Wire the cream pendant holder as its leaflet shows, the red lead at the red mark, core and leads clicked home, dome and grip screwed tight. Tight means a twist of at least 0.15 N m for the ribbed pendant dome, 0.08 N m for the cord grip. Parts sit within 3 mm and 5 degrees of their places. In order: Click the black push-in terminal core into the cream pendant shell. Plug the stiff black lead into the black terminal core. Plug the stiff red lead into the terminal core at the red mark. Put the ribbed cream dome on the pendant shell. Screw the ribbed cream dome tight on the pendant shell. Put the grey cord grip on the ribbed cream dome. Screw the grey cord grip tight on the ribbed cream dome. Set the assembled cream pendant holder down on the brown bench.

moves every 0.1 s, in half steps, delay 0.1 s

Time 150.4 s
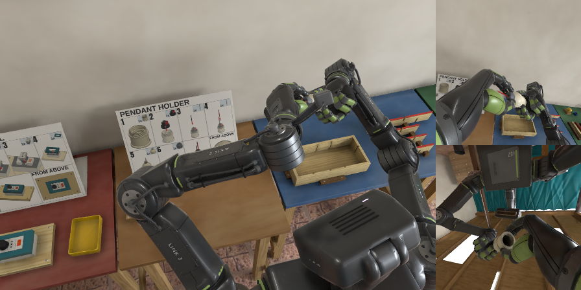C553 R553649387436439454537528411027t515524624i523568625m506565625r490543555l478542551e620705385 L542638379565558549550516415015t516467624i523438625m506437625r490457556l478458551e457650330

R497500497432436452500 Lm500506498
R497500497432438452500e501540493 Lt500489497
R497502497431436451500
R497502497432436449500 Lt501489497
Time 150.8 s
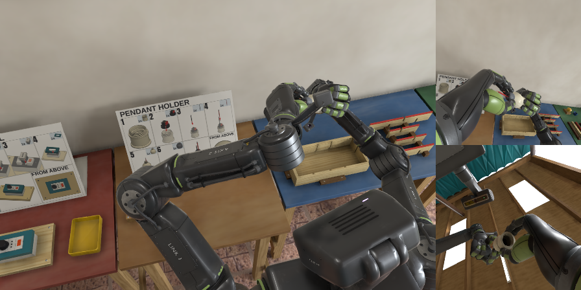C553 R553649387436439454571476434027t515524624i523568625m506565625r490543555l478542551e617712384 L542638379565558549550515415015t514467624i523438625m506437625r490457556l478458551e457650330

R497502497437440454500
R497502497460462470500 Lt501488497i499506499
R497502497484486488500
Rt503524493i498484495m501493498 Li499506498m500507497
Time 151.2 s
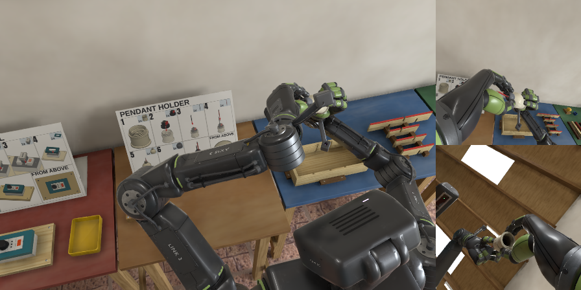C553 R553649387436439453574435485027t515524624i523568625m506565625r490543555l478542551e622720381 L542638378565558549550515415015t514467624i523438625m506437625r490457556l478458551e457650330

Rt503525492i498483494m501492497 Lt502487496
R497500494497498497500t503527491i498482494 Lt502484495i499508497m500509496
R498498496486488489500 Lt504475490i499512496m500513494
R498498496474476481500 Lt504473489m500514494
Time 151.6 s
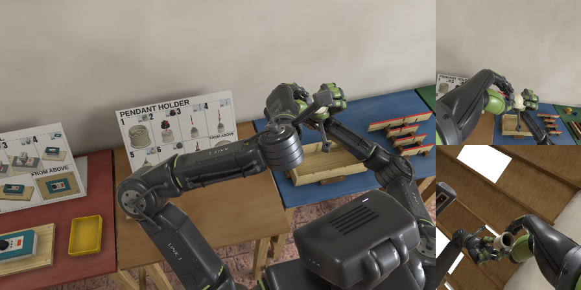C553 R553649387436438454573433489027t514524624i524568625m506566624r490543555l478542551e622721381 L542638379565558549550515415014t514467624i523439625m506437625r490457556l478458551e457650330

R500500494468468475500 Li498513495
R501500496467466474500e538504489
R500498497465466473500
R500498497465468473500t506527491m500490497
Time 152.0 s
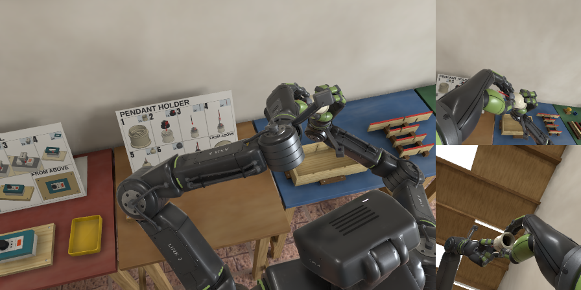C553 R553649387436438454559422522027t513525624i524568625m506566625r490543555l478542551e628723379 L542638378565558549550515415013t515467624i524440625m506437625r490457556l478458551e457650330

R498500496465468473500
R498500496467468474500
R498500496467466474500
R500498497468468475500
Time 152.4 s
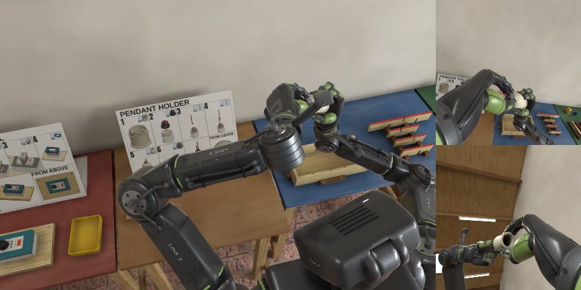C553 R553649387436438454535423554027t513525624i524568625m507566625r490543555l478542551e637723376 L542638378565558549550515415012t518467624i524440624m506438625r490457556l478458551e457650330

R498498496480480484500t507527491 Lt497474489i498511496
hold
R498500496
hold
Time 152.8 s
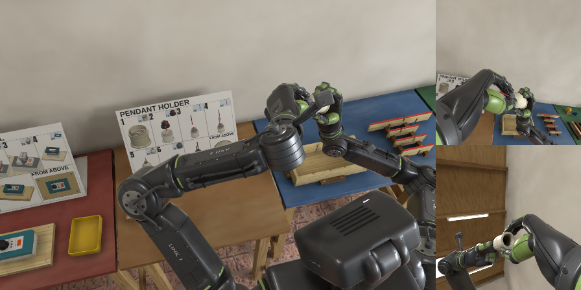C553 R553649387436438454521428567027t513525624i524568625m507566625r490543555l478542551e642723374 L542638378565558549550515415012t520467624i523440624m506439625r490457556l478458551e457650330

Rt508527491m499490497 Lt496480493i499509497m500509496
Lt498493498i500503499m500503499
Lt500501500i500499500m500499500
Lt500503500i500497500m500497500
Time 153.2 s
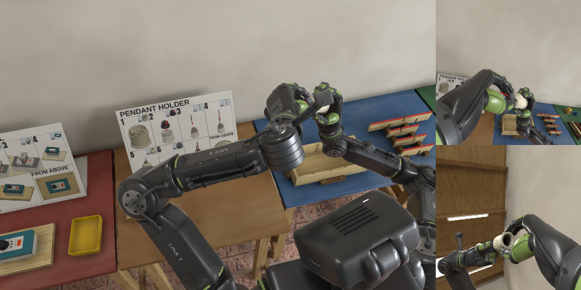C553 R553649387436438454521428567027t515524624i524568625m506566625r490543555l478542551e642723374 L542638378565558549550515415013t520468624i524440625m506439625r490457556l478458551e457650330

Lt499504500i500494500m500494500
Rt503520495i497485496m501497500 Lt497517500i500483501m500482500r500500503l500501501
Rt501519495i498486496m501498500 Lt496518500i500483501m500482501r500501504l501502505
Lt496513499i500487500m500488500r500502507l500501504
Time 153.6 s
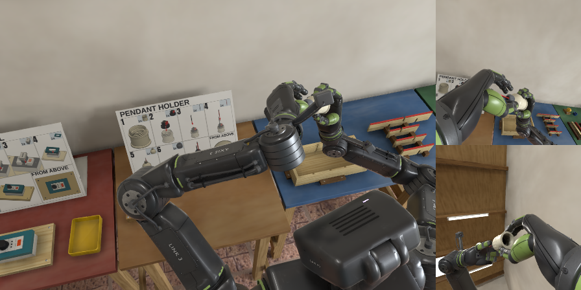C553 R552649387436439454521428566027t519524624i524568625m506564625r490543555l478542551e642722373 L542638379565558549550516415028t519475625i524432625m506431625r490457557l478459552e457650330

Rt500519495 Lt497505500r500501504l500501503
Li500498500r500499503l500500502
Lr500500502
Rm500496498 Lr500500502l501500502
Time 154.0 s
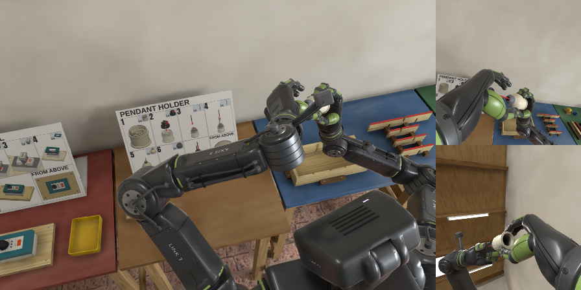C553 R553649387436439454521428566028t517524624i524568625m506566626r490543555l478542551e642722373 L542638379565558549550516415054t515488625i524419625m506419625r490458563l478460557e457650330

hold
Lr500500502l500500502
Lr500501501
Lr500501501
Ll501501501
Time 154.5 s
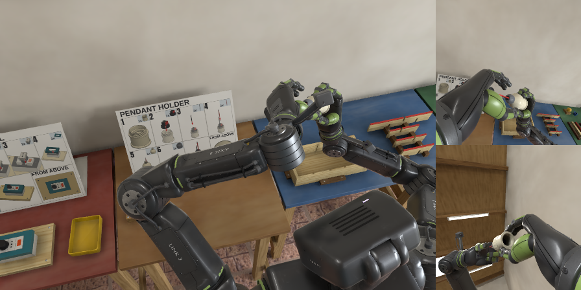C553 R553649387436439454521428566028t517524624i524568625m506566625r490543555l478542551e642722373 L542638379565558549550516415054t515488625i524419625m506419625r490460566l478460559e457650330

Rt500519495 L503500497
L508510500499500499500
L517520502497502500500
L520522508
L519516509
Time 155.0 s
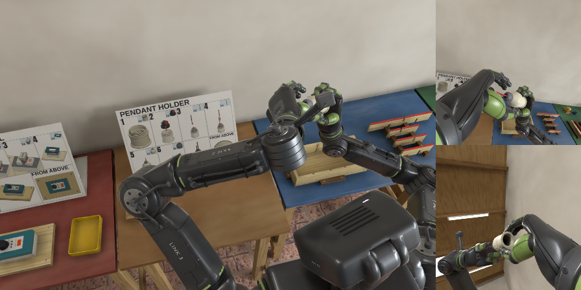C553 R552649386436439454521428566028t515524624i524568625m506566625r490543555l478542551e642722373 L544640379565559548550514414054t515488625i524419625m506419625r490460566l479461560e458650331

L510508504
hold
L498498496
hold
Lt500495499i500505500m500504500
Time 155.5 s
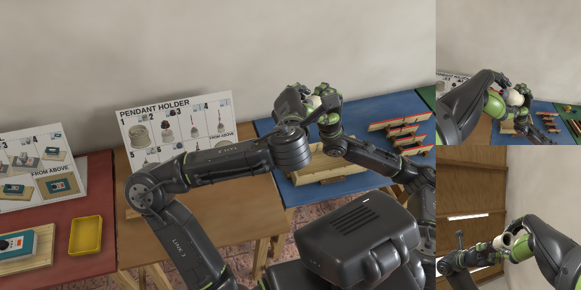C553 R553649387436439454521428566028t515524624i524568625m506566625r490543555l478542551e642722374 L547643381565559548550514414054t515488625i524419625m506419625r490460566l479461560e459651333

hold
Lt500495500i500505500m500504500
Lt500496500i500505500m500504500
Lt500496500i500505500m500504500
